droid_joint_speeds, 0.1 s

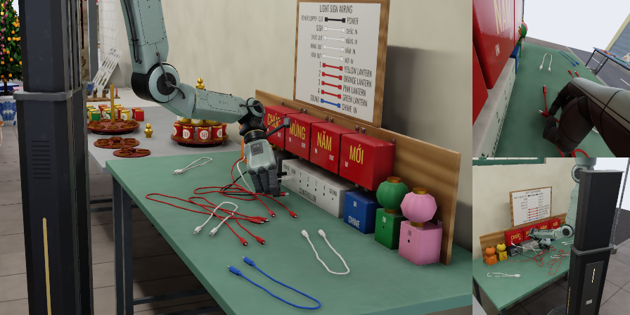R joints -40 4 74 -37 -96 145, 455 116 25, 31 -4 -95, -12 -99 0, 0, tips 23 43 129, 25 65 131, 8 53 78, -14 50 70. Torso joints 834. Base. Camera 313 -1598 546, 1 97 -23, 100 -1 2

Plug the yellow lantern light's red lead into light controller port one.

[0.00, -0.02, 0.04, 0.00, -0.01, 0.00, 1.00, 0.000, 0.000, 0.000, 0.000, 0.000, 0.000, 0.000, 0.000, 0.000, 0.000, 0.009, -0.015, 0.000, 0.000, 0.000, 0.00]
